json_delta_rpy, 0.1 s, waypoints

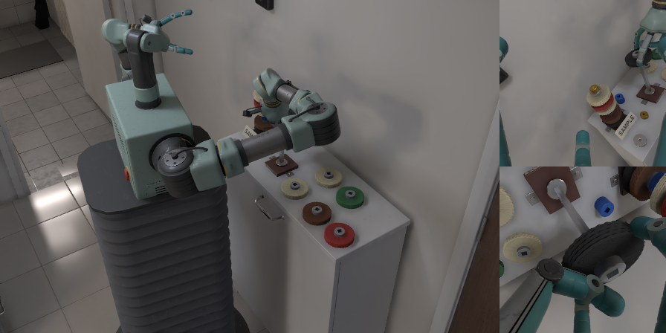R 451 103 204, 31 34 -89, 59 66 46, 78, tips 0 27 98, 50 29 146, -50 27 146. L 239 381 421, 88 -47 -7, -47 -88 1, 142, tips 0 82 147, 71 -41 147, -71 -41 147. Base. Camera -183 -1300 1307, 27 72 -64, 93 -37 -2

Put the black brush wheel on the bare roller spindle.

{"right": {"position": {"x": -0.6, "y": 0.3, "z": -9.7}, "grip": 0.44, "thumb": {"thumb_x": 0.0, "thumb_y": -0.5, "thumb_z": 0.5}, "index": {"index_x": -22.3, "index_y": -2.5, "index_z": -1.9}, "middle": {"middle_x": 22.1, "middle_y": -1.6, "middle_z": -1.8}}, "left": {"position": {"x": 0.0, "y": 0.2, "z": 0.3}, "rotation": {"roll": 0.1, "pitch": -0.1, "yaw": 0.0}}, "base": {"forward": -0.1, "left": 0.3, "turn_left": 0.0}}
